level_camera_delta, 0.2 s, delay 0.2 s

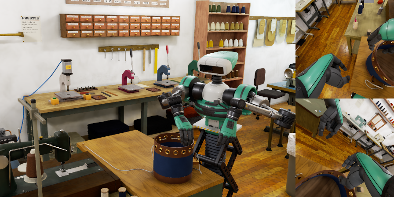R 210 621 1504, 1 100 -1, 44 -1 -90, 31, tips 15 25 124, 21 70 125, 4 71 125, -12 71 122, -28 73 109. L 372 613 1490, -24 89 40, 25 -34 91, 8, tips 15 -31 124, 15 -63 126, 7 -44 74, -10 -40 66, -22 -39 59. Base. Camera 1708, 0 25 97, 100 -2 0

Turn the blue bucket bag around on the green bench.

R497501499501502500502t500499500i500501500m500500500r500500500l500500500 L500500500500499499500t500500500i500500500m500500500r500500500l501500499 B500500500
